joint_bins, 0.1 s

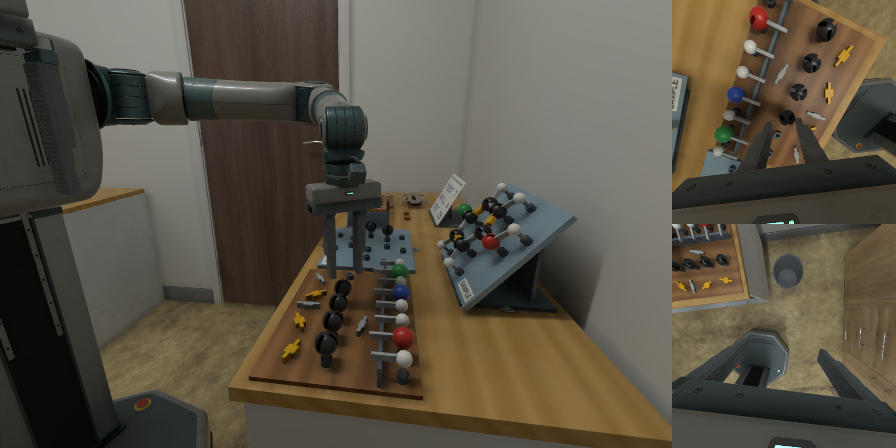R joints 122 41 -104 127 -67 83 -99, 453 -173 288, 0 0 -100, 0 -100 0, 128. L joints 89 43 -100 102 87 -80 16, 608 240 73, 0 1 -100, -69 -72 -1, 42. Torso joints 658. Base. Camera 834 -285 337, -40 87 -29, 91 42 -2

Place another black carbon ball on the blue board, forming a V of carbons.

128 128 128 128 128 128 128 255 126 127 126 127 126 131 128 85 128 128 128 128
